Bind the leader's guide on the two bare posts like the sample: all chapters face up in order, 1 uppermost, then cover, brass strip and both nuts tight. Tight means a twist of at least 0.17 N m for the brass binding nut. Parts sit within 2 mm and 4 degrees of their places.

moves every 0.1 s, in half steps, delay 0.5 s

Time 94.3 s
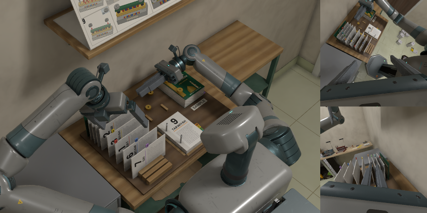C548 R491840572425529440449533580013e609841558 L485779481536589526593468482128e409755406

hold
R502500497503500500500
hold
hold
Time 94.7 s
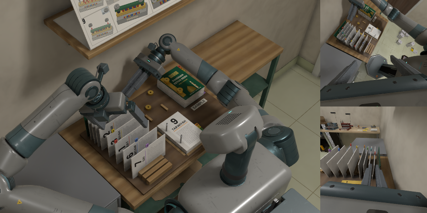C548 R479847576439548436432510572013e585829563 L485779481536589526593467482128e409755406

R484516478
R469532459
R459538449500500503500
R464530455
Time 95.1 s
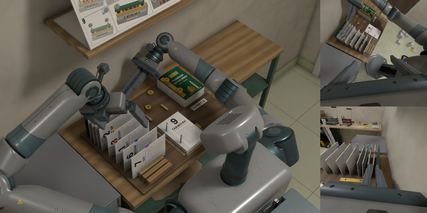C548 R479848577441550437431508572013e582827563 L485779481536589526593467482128e409755406

R478516473
R491508486500500500487
hold
hold
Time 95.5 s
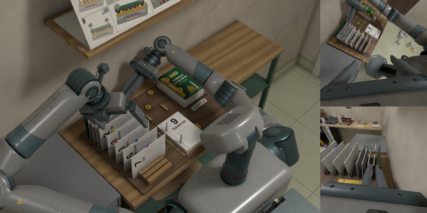C548 R475851573441550437431508572013e581829562 L485779481536589526593467482128e409755406

hold
hold
hold
R501496498
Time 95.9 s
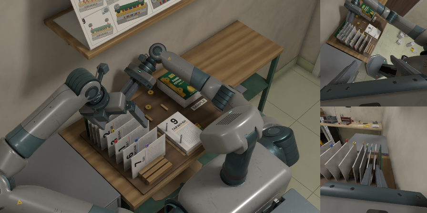C548 R472855568440550437430507572013e580833560 L485779481536589526593467482128e409755406

R502494497503500502500
R504488495506500505500
R504468495
R502442497501500506500
R499406502493500510500
R498378506484502518500
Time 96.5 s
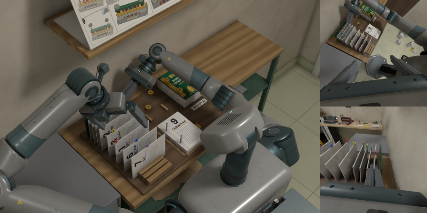C548 R472855568440550437431507572002e580833560 L485779481536589526593467482128e409755406

R498356509475502526500
R503352512469504531500
R508372516460514523500
R516404519452526511500
